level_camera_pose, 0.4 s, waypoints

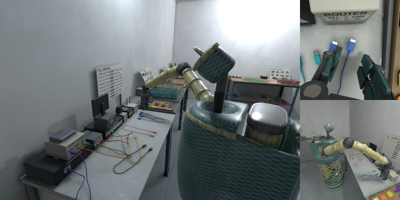R -49 604 1575, -7 100 5, 61 0 79, 47. Base. Camera 1474, 1 31 95, 100 -2 0
R488651644493600505561500579047 B500500500

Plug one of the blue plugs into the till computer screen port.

R487655644493600506561500579047
